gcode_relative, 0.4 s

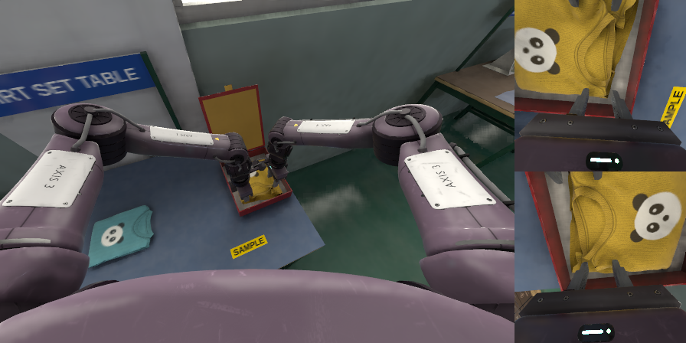R 540 -67 53, 0 6 -100, 92 39 2, 44. L 468 55 55, 4 -4 -100, -92 -39 -3, 42. Base. Head 0 54. Camera 130 0 695, 58 0 -82, 0 -100 0

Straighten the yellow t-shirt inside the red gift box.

T1 G91 G1 X1.0 Y0.8 Z-14.8 A-0.8 B1.2 C0.0 S44.2
T2 G91 G1 X0.0 Y0.8 Z-14.4 A-0.3 B1.2 C0.0 S41.7
